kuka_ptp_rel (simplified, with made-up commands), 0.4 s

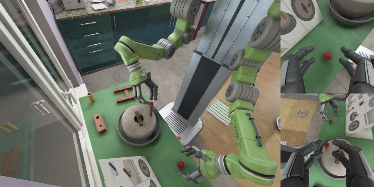R joints -2 -22 86 54 99 -140 76, 476 -17 203, 1 67 -74, 100 -2 0, 26, tips 18 -21 147, 18 21 147, -18 21 147, -18 -21 147. L joints 28 -21 76 44 76 -119 47, 513 259 59, 28 -51 -81, -87 -49 0, 70, tips 18 43 147, 18 -43 147, -18 -43 147, -18 42 147. Torso joints 686. Base. Camera 749 223 672, -43 -48 -76, -76 65 1

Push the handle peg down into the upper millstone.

R: PTP_REL {A1 0.22, A2 -0.38, A3 -0.05, A4 0.22, A5 0.00, A6 0.02, A7 -0.31}
R: GRIP(12.6)
R: SET_thumb({thumb_x 0.0, thumb_y 7.4, thumb_z 0.0})
R: SET_index({index_x 0.0, index_y -7.0, index_z 0.0})
R: SET_middle({middle_x 0.0, middle_y -5.3, middle_z -0.1})
R: SET_ring({ring_x 0.0, ring_y 4.2, ring_z 0.3})
L: PTP_REL {A1 0.00, A2 0.02, A3 -0.05, A4 0.01, A5 -0.01, A6 0.02, A7 -0.02}
L: GRIP(70.2)
